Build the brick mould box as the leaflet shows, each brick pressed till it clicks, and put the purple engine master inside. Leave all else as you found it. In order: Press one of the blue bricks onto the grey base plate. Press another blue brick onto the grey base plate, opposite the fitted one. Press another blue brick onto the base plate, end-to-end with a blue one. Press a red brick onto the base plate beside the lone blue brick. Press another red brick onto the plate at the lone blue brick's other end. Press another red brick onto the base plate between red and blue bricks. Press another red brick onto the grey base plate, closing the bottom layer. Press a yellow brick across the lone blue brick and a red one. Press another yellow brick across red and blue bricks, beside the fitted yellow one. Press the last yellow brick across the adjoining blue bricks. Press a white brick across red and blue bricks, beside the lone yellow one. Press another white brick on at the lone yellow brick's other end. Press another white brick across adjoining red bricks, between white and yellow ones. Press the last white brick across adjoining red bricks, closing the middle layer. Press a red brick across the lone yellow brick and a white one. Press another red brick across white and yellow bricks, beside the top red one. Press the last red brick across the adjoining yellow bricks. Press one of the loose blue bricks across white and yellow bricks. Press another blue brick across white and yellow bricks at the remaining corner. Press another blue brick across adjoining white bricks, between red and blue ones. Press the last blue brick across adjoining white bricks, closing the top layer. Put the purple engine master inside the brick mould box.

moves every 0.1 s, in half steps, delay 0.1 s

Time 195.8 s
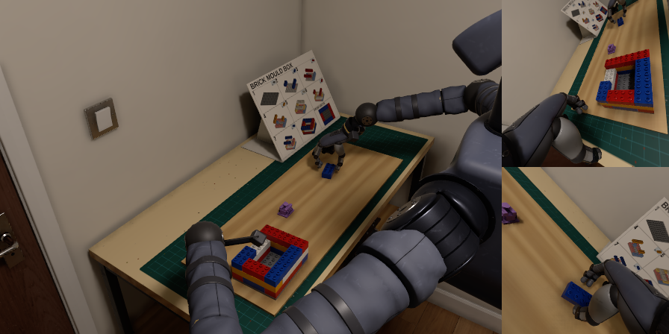C533 R556699555500600500408500538040t515519624i524574626m506573626r490540566l479539560e651626524 L473681423500600500513500401076t515499624i524408626m506408625r490460566l478461560e490626321

Ri500495500m500494500
Rt500504500i500495500m500494500
Rt500504500i500494500m500494500
R499494499t499500500i500494500m500499500
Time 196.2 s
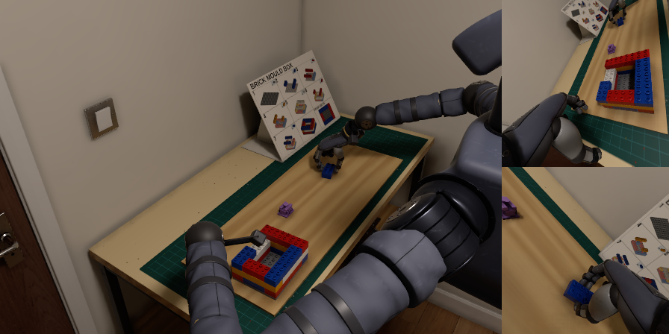C533 R556700555500600500408500538030t515523625i524568626m506567626r490540566l479539560e651626524 L473681423500600500513500401076t515499624i524408626m506408625r490460566l478461560e490626321

R495462490t500502500i500499500m500498499
R489426479t501515497i499495498m500493497r500501499l500501498
R476418460500502500500t503527492i498491496m500488495r500500497l501500497
R464430441500504500500t503533488i498485495m499485493l501500497e491476508
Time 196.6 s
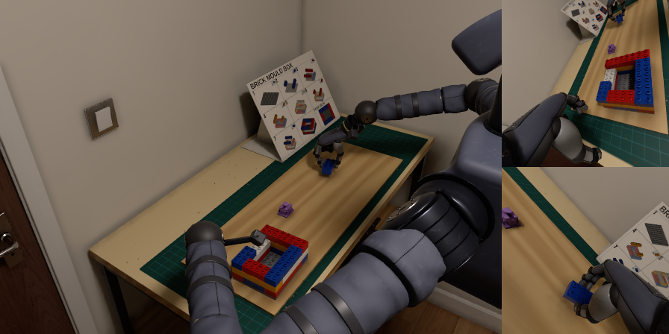C533 R554689552500600500408500539027t515524625i524566625m506566626r490540565l479539559e652622525 L473681423500600500513500401076t515499624i524408626m506408625r490460566l478461560e490626321

R448452419500506500500m499484493r500500497l501500497
R437472402500506500500i498484495m499483493r500500497
R430488387499506499500r500500497l500500498
R423496378499508499500r500500497l500500498
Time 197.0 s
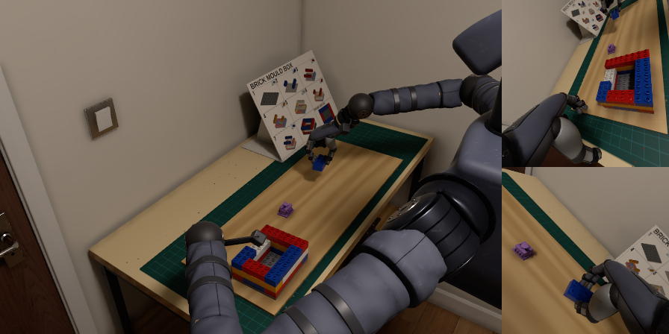C533 R542680533500600500410500543025t515525624i524566625m506566625r490540561l479539555e642623526 L473681423500600500513500401076t515499624i524408626m506408625r490460566l478461560e490626321

R420500373500508500500
R420500373500508500500r500501497l500501498e392530487
R422500374500508500500e384526477
R422500374500506500500e378524466
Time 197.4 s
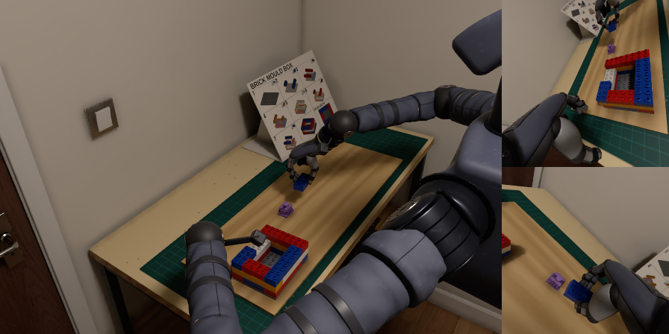C533 R525680506500600500412500548025t516525624i524566625m506566625r490540558l479540553e619630523 L473681423500600500513500401076t515499624i524408626m506408625r490460566l478461560e490626321

R423500373500506500500r499501499l500501499e375524454
R423500376500508500500e376520441
R428500382500508500500
R434500393500506500500r500501499l500501499
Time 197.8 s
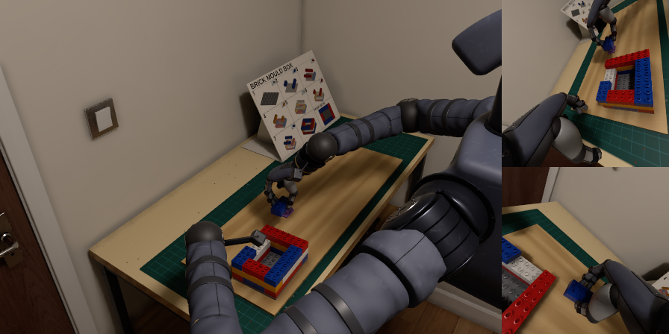C533 R508680478500600500415500553025t516525624i524566625m506566625r490541557l478541552e592635511 L473681423500600500513500401076t515499624i524408626m506408625r490460566l478461560e490626321

R448500411500504500500
R459502432501504501500
R472508456
R484512473499502501500
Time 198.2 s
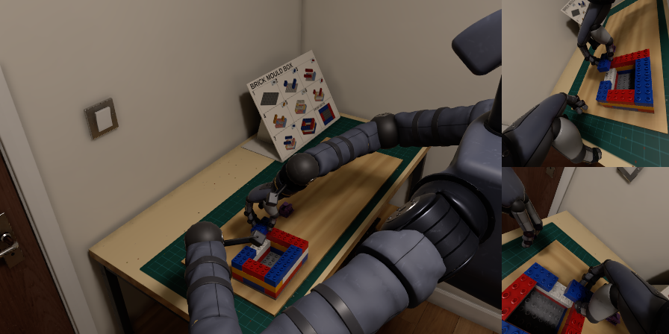C533 R497681460500600501417500556025t516525624i524566625m506566625r490542556l478542551e579637498 L473681423500600500513500401076t515499624i524408626m506408625r490460566l478461560e490626321

R494508489e491498492
hold
hold
hold
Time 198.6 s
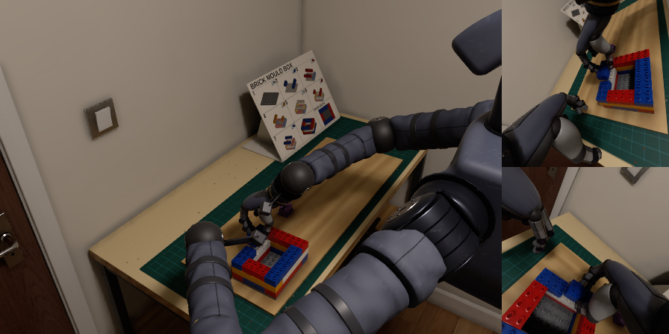C533 R495682458500600500418500557025t516525624i524566625m506566625r490542556l478542551e578637497 L473681423500600500513500401076t515499624i524408626m506408625r490460566l478461560e490626321

R500508500507498495500
R499514499514496491500
R497512497512496492500
R498506496504498498500
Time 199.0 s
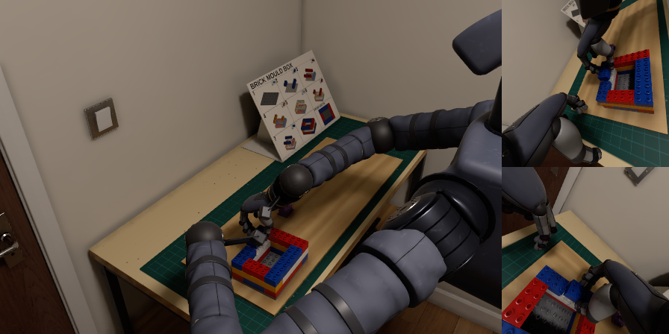C533 R495684458504600506417500555025t516525624i524566625m506566625r490542556l478542551e575636495 L473681423500600500513500401076t515499624i524408626m506408625r490460566l478461560e490626321

R500508500492500506500
R504510504484500509500
R504514504488500508500
R503514503
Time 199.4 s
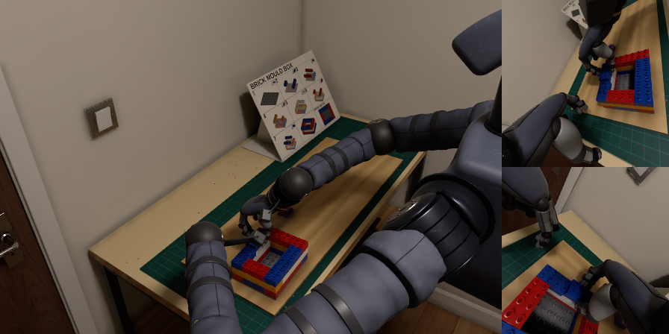C533 R495686458499600499416500555025t515525624i524566625m506566625r490542556l478542551e579639497 L473681423500600500513500401076t515499624i524408626m506408625r490460566l478461560e490626321

R501514501499500501500
R499510501
R501506501
R501506501
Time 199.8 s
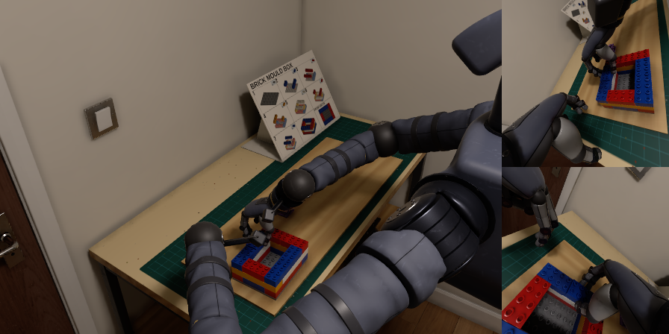C533 R495688458499600499416499555025t515525624i524566625m506565625r490542556l478542551e580640497 L473681423500600500513500401076t515499624i524408626m506408625r490460566l478461560e490626321

hold
hold
R501520501
R501532501
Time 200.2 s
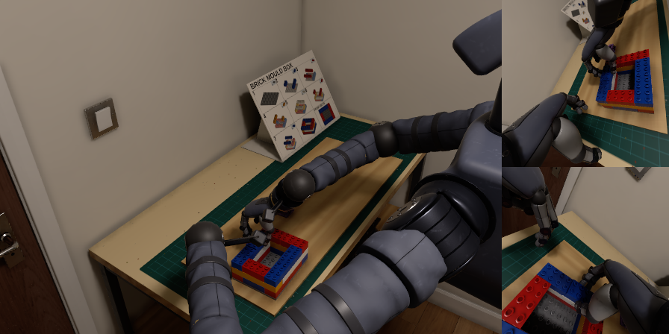C533 R495688458498600499416499555025t515524624i524565625m506565625r490542556l478542551e580641497 L473681423500600500513500401076t515499624i524408626m506408625r490460566l478461560e490626321

R501540501
R501544501
R501538501
R501532501
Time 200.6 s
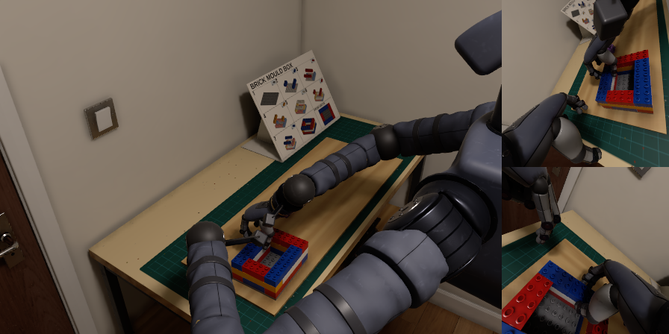C533 R495691458497600499416498555025t515524624i524564625m506564624r490542556l478542551e581642496 L473681423500600500513500401076t515499624i524408626m506408625r490460566l478461560e490626321

R504530501
hold
hold
hold
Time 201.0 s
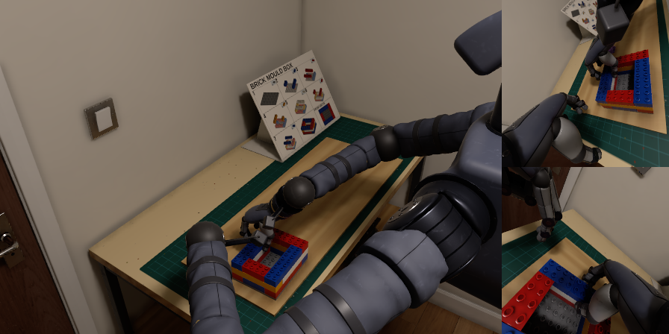C533 R495693458498600499416499555025t515524624i524564625m506564624r490542556l478542551e581643496 L473681423500600500513500401076t515499624i524408626m506408625r490460566l478461560e490626321

R503510500t502525493i498489497m500489496r500501500
R503502500t501508498i499496499m500496499e497494503
R501500501t500499500i500501500m500500499r500499500
R503496500t500498500i500502500m500501500r500499500
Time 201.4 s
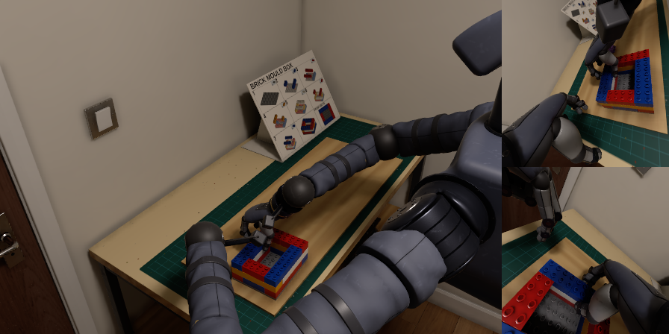C533 R495692458499600499416499555028t515523624i523565625m506565625r490543556l478542551e580642497 L472681423500600500513500401076t515499624i524408626m506408625r490460566l478461560e490626321

R503484500t500497500i500503500m500503500
R504468504t500496500i500503500m500504500
R511452526t500494500i500508500m500509500r500500503l500498504
R525446557t500497500r500499503l500499503
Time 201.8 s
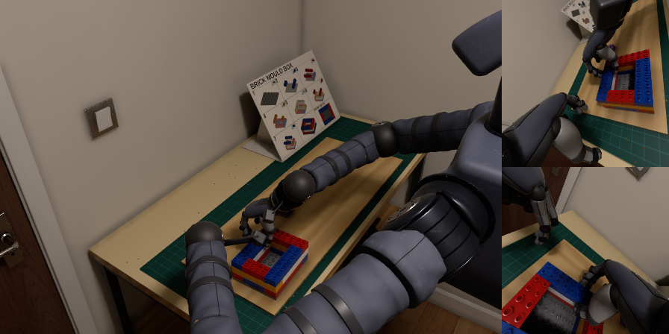C533 R497686461499600499416500555037t515518624i523570625m506571625r490542557l478541552e581639499 L473681423500600500513500401076t515499624i524408626m506408625r490460566l478461560e490626321

R544460598501502499500t500499500r500499507l501498506e561470567
R562486632l500500503e591476578
R567512648501502499500l500500503e609486573
R565534643r500500502l500500502e608496556
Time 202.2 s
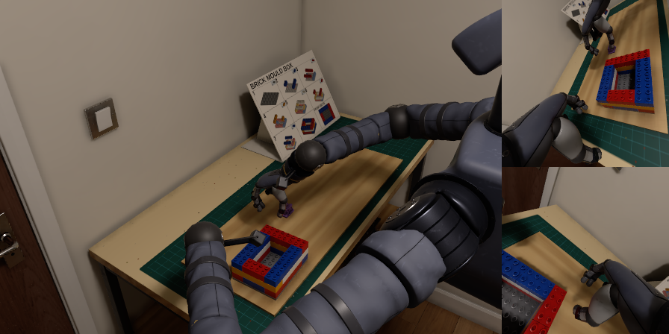C533 R508682487500600500417500556043t515517624i523575625m507576625r490541563l478540557e599635515 L473681423500600500513500401076t515499624i524408626m506408625r490460566l478461560e490626321

R549550610500502500500r500500502e584502535
R533556572500502500500r500500502e555512514
R516538536l501500501
hold
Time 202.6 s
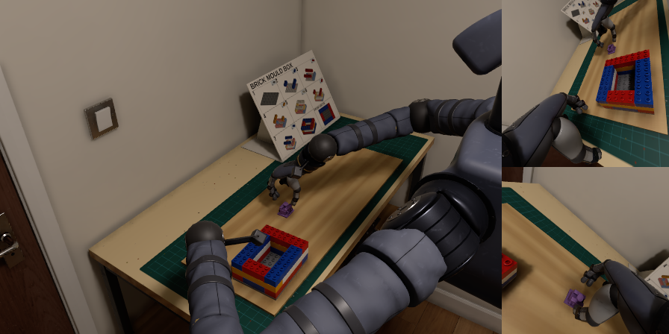C533 R516692504500600500418500557043t515517624i523575625m507576625r490541565l478540559e613636519 L473681423500600500513500401076t515499624i524408626m506408625r490460566l478461560e490626321

Rl500499501
hold
R500502500t500504500i500497500m500496500
R500510500500502500500t500505500i500496500
R500518497500504500500i500496500m500495500l501500500
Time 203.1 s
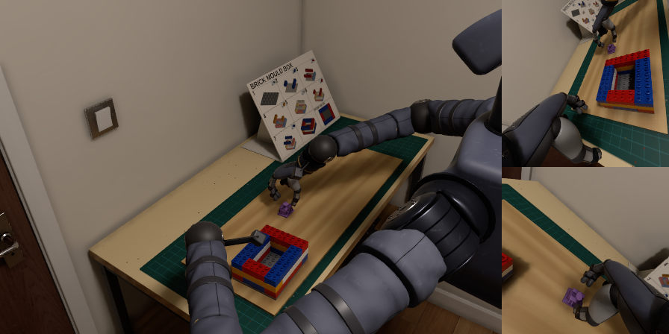C533 R516693504500600500418500557038t515520624i523573625m506573625r490541566l478539560e613637519 L473681423500600500513500401076t515499624i524408626m506408625r490460566l478461560e490626321

R500520497t500504500i500496500m500495500
R500520500t500503500i500496500m500495500
R501518501t500503500i500496500m500495500
R500514500t500504500i500496500m500495500
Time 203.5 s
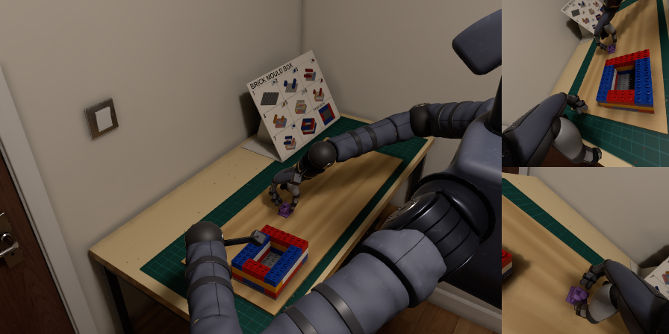C533 R516697504500600500419500558029t515524624i523568625m506567625r490541566l479539560e612639518 L473681423500600500513500401076t515499624i524408626m506408625r490460566l478461560e490626321

Rt500504500i500496500m500495500
R500502500t500504500i500496500m500495500
Rt500499500i500496500m500501500
Ri500495500
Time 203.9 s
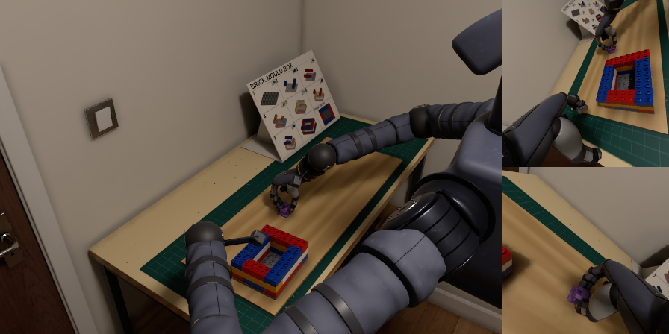C533 R516698504500600500419500558024t515525625i524564626m507565626r490541566l479539560e612639518 L473681423500600500513500401076t515499624i524408626m506408625r490460566l478461560e490626321

Rt500507498i500498499m500496498
R501494499t502521494i499493497m499489496r500500498l500500498
R499462489500492500500t503531489i498488495m499485494r500500497
R494426476500482500500t503531489i498486495m499485494l501500497
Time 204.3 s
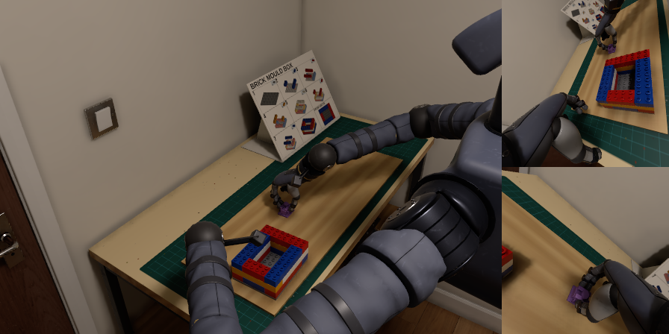C533 R516695503500600500417500556021t515528624i524563625m506563625r490541564l479539558e612638518 L473681423500600500513500401076t515499624i524408626m506408625r490460566l478461560e490626321

R490418454500468500500r500500497e488456516
R486432431500452500500r500500497l501501497
R482454412500438497500
R479474401499430499500r500500497l500500498
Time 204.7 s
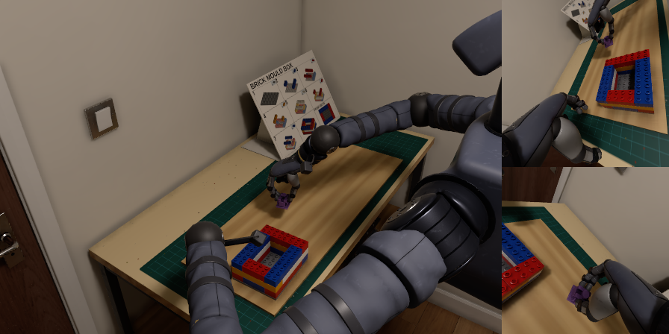C533 R513680489500600500403500525020t515528624i524563625m506563625r490540561l479540555e609630521 L473681423500600500513500401076t515499624i524408626m506408625r490460566l478461560e490626321

R477488397500426500500l500500498
R478496395500426500500r500501497l500500498
R478500395497426500500e446488479
R480500396497426500500l500501498e440488474
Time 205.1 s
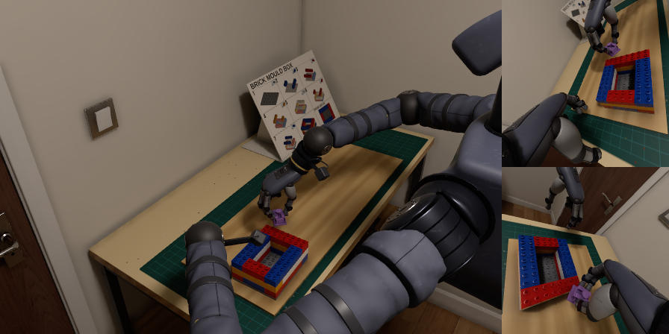C533 R508679466501600500405501470020t515528624i524563625m506563625r491541558l479540553e599628517 L473681423500600500513500401076t515499624i524408626m506408625r490460566l478461560e490626321

R480498408499434501500m499485493r499501498e442492469
R484500422499444501500
R488500447499462501500
R494500468500476500500r500501499l500501500
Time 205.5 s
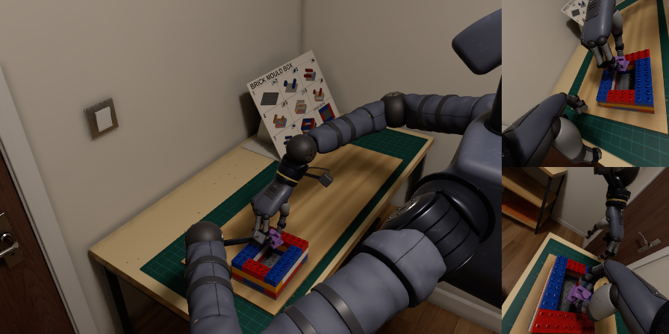C533 R505679449500600500426500432020t515528624i524563625m506563625r490542556l479541551e588627511 L472681423500600500513500401076t515499624i524408626m506408625r490460566l478461560e490626321

R499500486
hold
hold
hold
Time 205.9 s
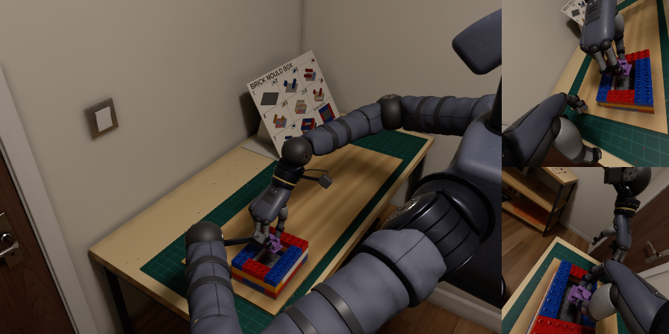C533 R505679448500600500428500430020t515528624i524563625m506563625r490543556l478542551e586627510 L473681423500600500513500401076t515499624i524408626m506408625r490460566l478461560e490626321

R499516501
R499534501
R501546501
R501552501
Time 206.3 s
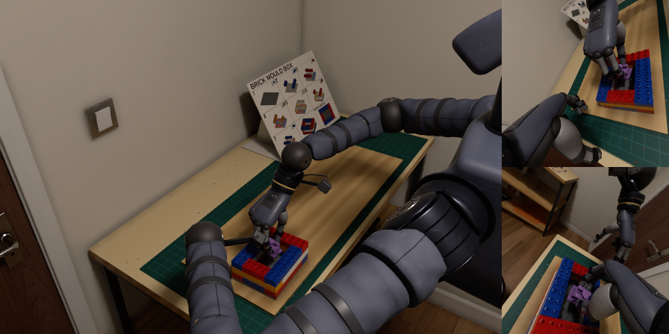C533 R504687448500600500428500430020t515528624i524563625m506563625r490543556l478542551e587631509 L473681423500600500513500401076t515499624i524408626m506408625r490460566l478461560e490626321

R500548500
R500540500
R500528500
R500518500
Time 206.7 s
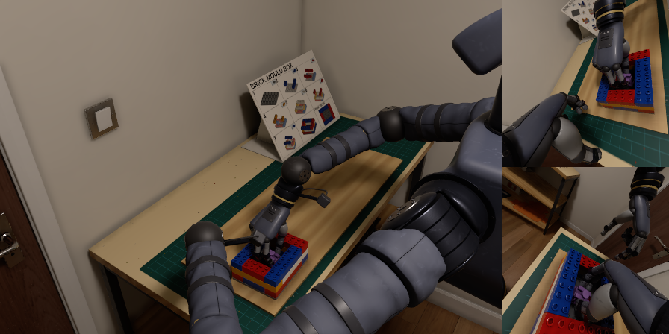C533 R504694448500600500428500430020t515528624i524563625m506563625r490543556l478542551e587635507 L473681423500600500513500401076t515499624i524408626m506408625r490460566l478461560e490626321

R501512499
R501508499
hold
hold
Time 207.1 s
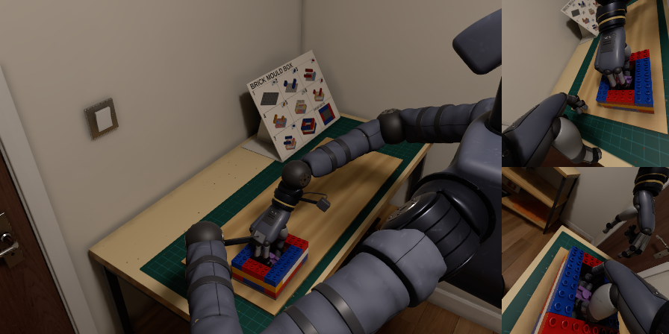C533 R504696448500600500428500430021t515527624i524563625m506563625r490543556l478542551e588636506 L473681423500600500513500401076t515499624i524408626m506408625r490460566l478461560e490626321

Rt501516496i499493498m500492497
R501500501t500501500i500500501m500499500
Rt500499500i500502500m500501500
R500498500t500498500i500503500m500503500
R500490500t500497499i500503499m500503499
R500478500m500503500e496482507
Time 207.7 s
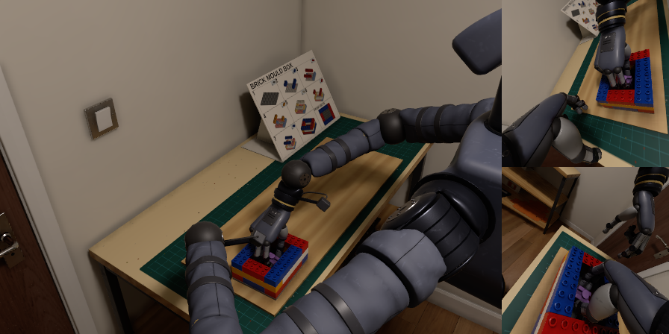C533 R504695448500600500428500430026t515525624i524566625m506566625r490543556l478542551e587636507 L473681423500600500513500401076t515499624i524408626m506408625r490460566l478461560e490626321

R501464501i500501500r500500501
R500454500t500500501i500501500m500502500r500497503l500499504
R501448499m500501500r500498506l500499503
R500452500i500501500r500499504l501498506
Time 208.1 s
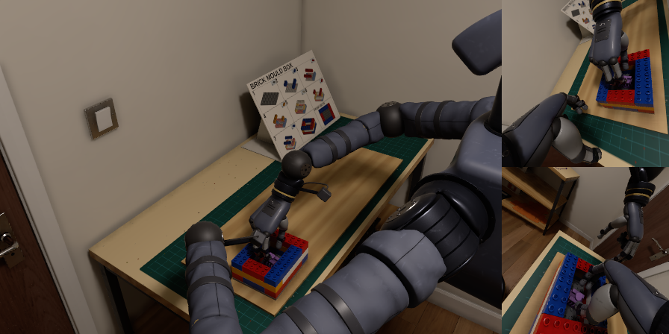C533 R504684448500600500428500430030t515524625i524568625m506569625r490540560l478541554e587630509 L473681423500600500513500401076t515499624i524408626m506408625r490460566l478461560e490626321

R500470500t500501500r500500503l501499504
Ri500501501r500501504l500500503
Rl500500502
Rr500500502
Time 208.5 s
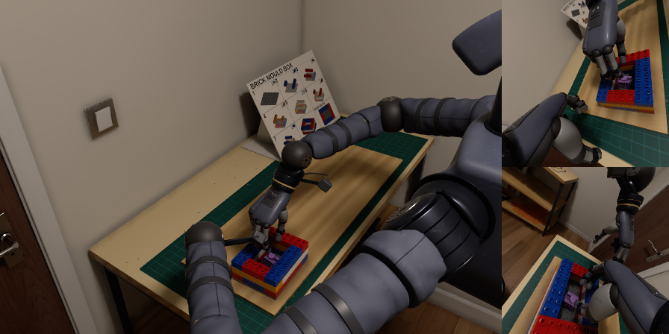C533 R504682448500600500428500430029t515524625i524569626m506569625r490541564l478540558e587629509 L473681423500600500513500401076t515499624i524408626m506408625r490460566l478461560e490626321

R503496503t500496500i500504500m500504501r500500502
R514474518500508500500t500488500i500512500m500513501l501500501
R528456538500520500500t500481500i500520500m500520500r500499501
R549464568500536500500t500484500
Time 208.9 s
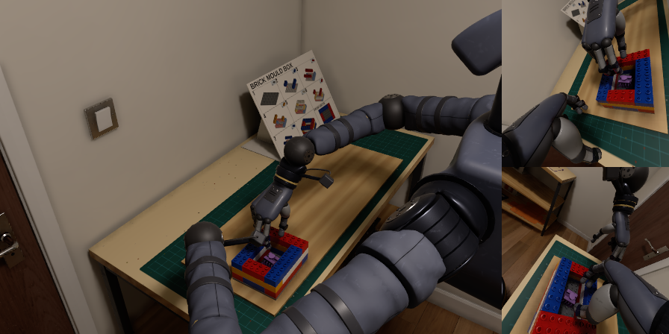C533 R507677452500600500423500436052t515514625i524580626m506581626r490541566l479539559e591626513 L472681423500600500513500401076t515499624i524408626m506408625r490460566l478461560e490626321

R569484596500548500500e601484558
R582498613500556500500e621490554
R585500615499560499500e626494542
R583500611499560499500e619494528
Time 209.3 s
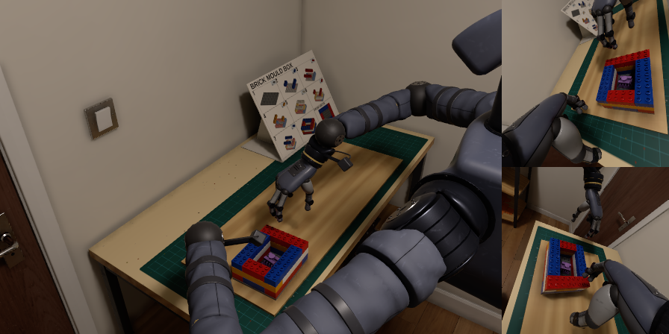C533 R524675475500600500404500472070t515504625i524589626m506589625r490540566l479540559e615624524 L473681423500600500513500401076t515499624i524408626m506408625r490460566l478461560e490626321

R575500602500554500500e610492518
R556500576501540499500
R537502549501526499500
R517502523501512499500
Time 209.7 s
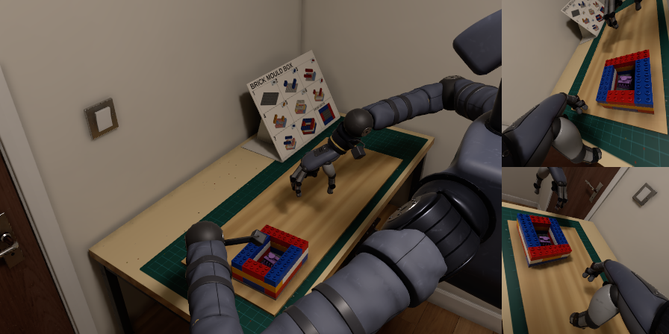C533 R537675492499600500400499503070t515504625i524589626m506589625r490540566l479540559e634623527 L473681423500600500513500401076t515499624i524408626m506408625r490460566l478461560e490626321

hold
R497500500500500500500
hold
hold
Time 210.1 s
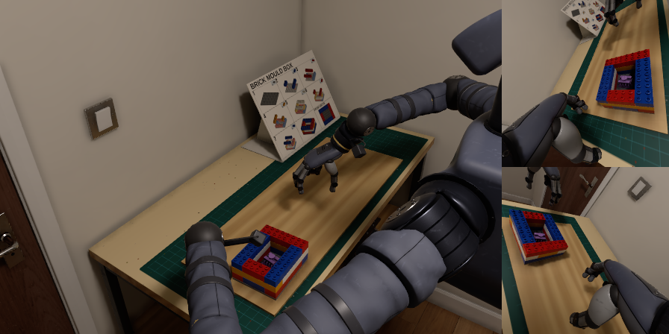C533 R537675493500600500400500505070t515504625i524589626m506589625r490540566l479540559e635623527 L473681423500600500513500401076t515499624i524408626m506408625r490460566l478461560e490626321

hold
hold
hold
hold
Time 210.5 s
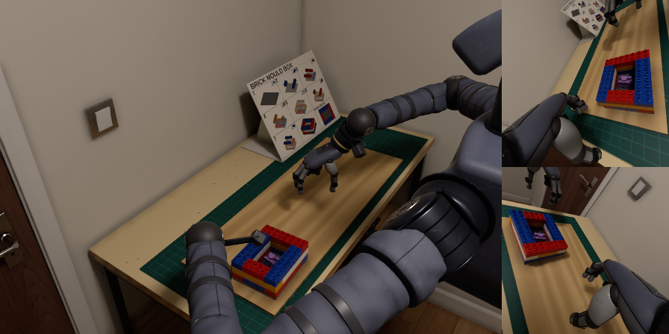C533 R537675493500600500400500504070t515504625i524589626m506589625r490540566l479540559e635623527 L473681423500600500513500401076t515499624i524408626m506408625r490460566l478461560e490626321

hold
hold
hold
hold
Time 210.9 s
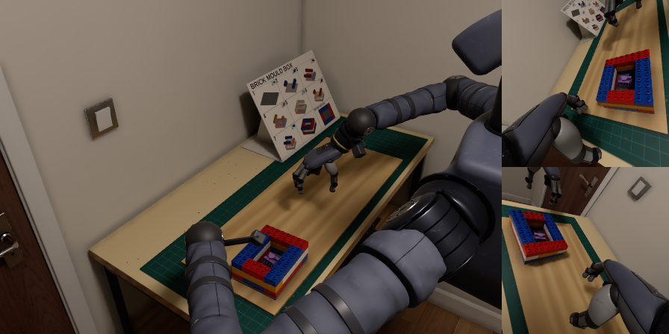C533 R537675493500600500400500504070t515504625i524589626m506589625r490540566l479540559e635623527 L473681423500600500513500401076t515499624i524408626m506408625r490460566l478461560e490626321

done
